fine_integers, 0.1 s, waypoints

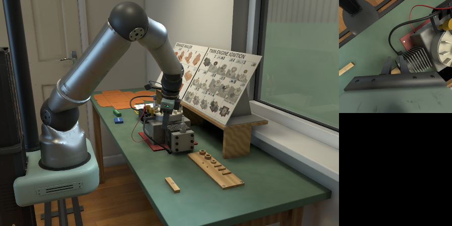R 427 99 143, -8 21 -97, 47 87 15, 20. Base. Camera 41 -996 539, 33 90 -29, 94 -35 0
42652,9895,14288,-7091,-29155,-2887,2036,0,0,0

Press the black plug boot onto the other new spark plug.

44246,5570,11288,-5757,-28051,-8510,2036,-9,-11,1
